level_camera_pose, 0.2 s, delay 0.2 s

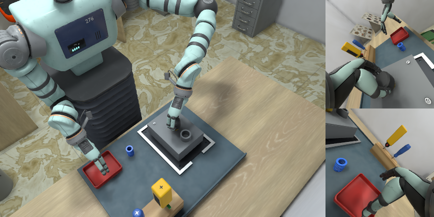R -269 774 373, 0 100 1, 66 1 -75, 81, tips 13 -10 103, 18 89 104, 3 90 105. L 5 738 509, 1 100 2, 40 -2 92, 38, tips 13 -14 104, 18 -65 105, 3 -64 105. Base. Camera 877, -4 79 61, 100 5 0
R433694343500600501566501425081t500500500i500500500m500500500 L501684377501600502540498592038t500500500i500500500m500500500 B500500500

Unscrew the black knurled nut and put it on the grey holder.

R433693343 L501684378500600501459499591023t502484497i500513498m500505499
